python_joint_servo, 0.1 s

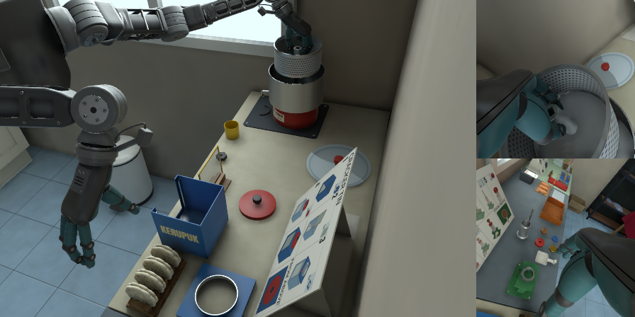R joints 109 -9 -113 52 -88 97 -54, 628 28 395, 5 11 -99, 35 -93 -8, 96, tips 15 -12 123, 21 106 124, 4 106 125, -13 107 122. L joints -39 59 74 62 76 -73 -38, 213 877 283, 0 0 -100, -92 -38 0, 19, tips 15 -30 124, 24 -65 125, 6 -63 124, -10 -43 56. Torso joints 424. Camera 1111 -12 920, -62 41 -67, 60 79 -7
right.servo_j([1.897, -0.154, -1.977, 0.903, -1.537, 1.698, -0.940])
right.gripper.move(0.096)
right.move_thumb(0.015, -0.012, 0.123)
right.move_index(0.021, 0.106, 0.124)
right.move_middle(0.004, 0.106, 0.125)
right.move_ring(-0.013, 0.107, 0.122)
left.servo_j([-0.679, 1.023, 1.283, 1.084, 1.332, -1.274, -0.661])
left.gripper.move(0.019)
left.move_thumb(0.015, -0.030, 0.124)
left.move_index(0.024, -0.065, 0.125)
left.move_middle(0.006, -0.063, 0.124)
left.move_ring(-0.010, -0.043, 0.056)
torso.move(0.424)

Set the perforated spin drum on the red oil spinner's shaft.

right.servo_j([1.896, -0.156, -1.977, 0.901, -1.537, 1.697, -0.940])
left.servo_j([-0.682, 1.023, 1.288, 1.089, 1.329, -1.276, -0.657])
left.gripper.move(0.003)
left.move_thumb(0.019, -0.058, 0.113)
left.move_index(0.021, -0.049, 0.120)
left.move_middle(0.005, -0.051, 0.119)
